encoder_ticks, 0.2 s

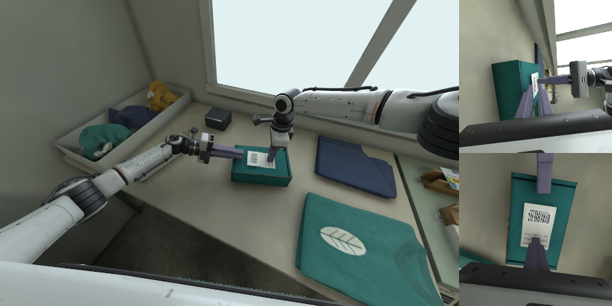R joints 94 15 -115 65 104 -70 -43, 563 -112 86, 0 0 -100, 100 -1 0, 0. L joints 44 28 -55 61 -49 56 -4, 560 15 99, 14 -96 -25, 4 -25 97, 14. Torso joints 388. Base. Head 7 49. Camera 146 9 574, 66 8 -75, 12 -99 0
3115,2217,735,2786,3232,1254,1559,0,2548,2362,1421,2741,1494,2680,1999,14,388,0,0,2048,2124,2602

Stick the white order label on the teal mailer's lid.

3110,2215,733,2782,3231,1257,1557,0,2554,2416,1437,2765,1511,2717,2011,14,387,0,0,2048,2124,2600
